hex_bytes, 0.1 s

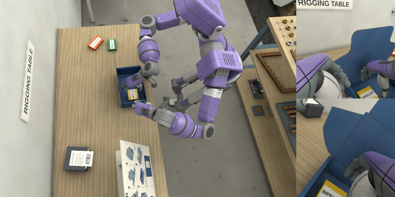R -18 1150 543, 0 100 -1, -99 0 -17, 70, tips 15 4 124, 21 89 125, 4 89 125, -13 90 122. L 36 1041 419, 3 82 57, 100 0 -6, 21, tips 15 -29 124, 21 -65 126, 4 -65 125, -13 -65 121. Base. Camera 2108, 6 92 39, 100 -6 0

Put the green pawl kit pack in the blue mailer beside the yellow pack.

69E7FA7ED7FB7F480F436800800800800800800800800800800800800800800800800800800C72800800800800800800800800800800800800800800800
